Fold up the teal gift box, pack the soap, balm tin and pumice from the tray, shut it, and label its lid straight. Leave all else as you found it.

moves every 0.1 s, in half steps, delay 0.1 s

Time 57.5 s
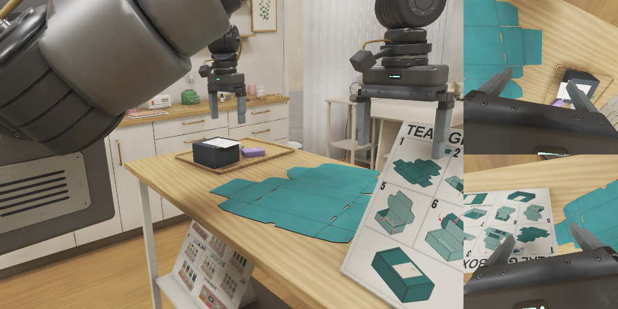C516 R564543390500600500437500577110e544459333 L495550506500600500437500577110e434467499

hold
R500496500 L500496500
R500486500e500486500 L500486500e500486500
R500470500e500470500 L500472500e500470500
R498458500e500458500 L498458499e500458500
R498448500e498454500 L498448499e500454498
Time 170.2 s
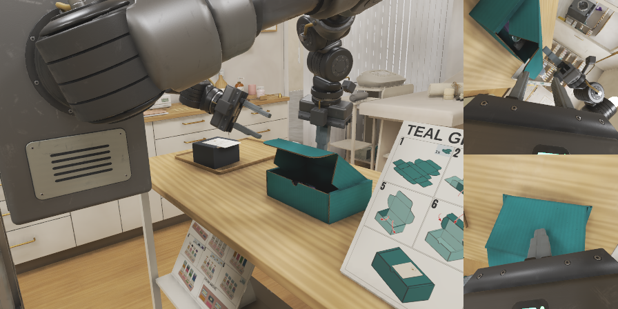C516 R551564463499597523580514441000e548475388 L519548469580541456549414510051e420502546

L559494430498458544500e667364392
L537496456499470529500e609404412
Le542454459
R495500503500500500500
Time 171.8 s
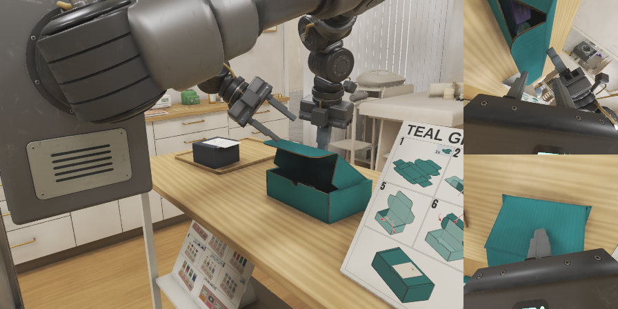C516 R551564463499597524580515441000e548475388 L530549458576560475565428525051e451478528

R503500503500502500526 L508534508
R523490519499514494500 L505522505
R544484539499526486540
R555500549498532482540 L500502502
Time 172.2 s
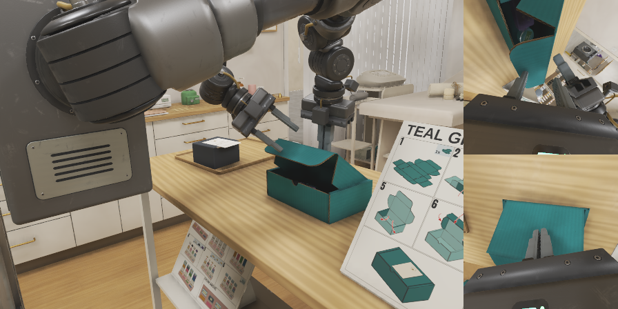C516 R554563465503597523576513436010e548475389 L531554459576560475565428525051e452485529

R555526551498534482540
R555548549498534482540
R551560543500530482533
R531570527499520488500
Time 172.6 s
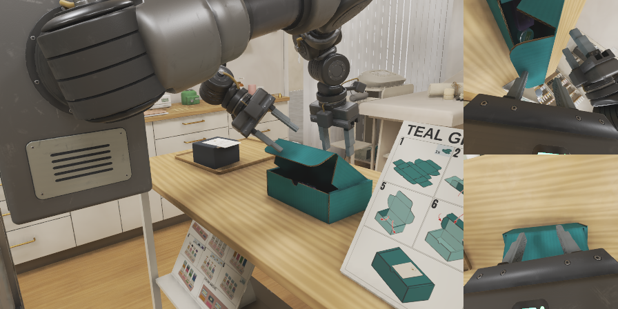C516 R564567474518596519562504422061e540481403 L531555459576560475565428525051e452485529

R511572510501510494500
R492552494
R482528486e510502489 L502502500
R485508489 L504510501
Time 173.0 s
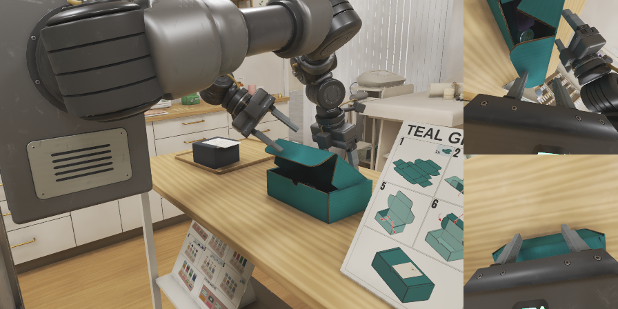C516 R567581477525595517554500416079e537492409 L531555460576560475565428525051e452485529

L510522506
L517528512
L522526515
R498502500 L524522515
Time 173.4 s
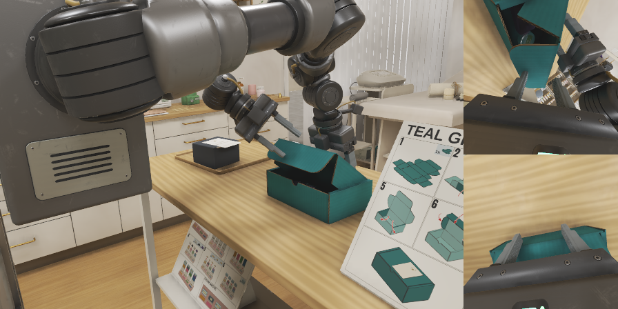C516 R566581476526595517554501416079e538491408 L533559461576560474565429525051e452489530

L524518515e504512499
L524516515
L522512515
L517510512
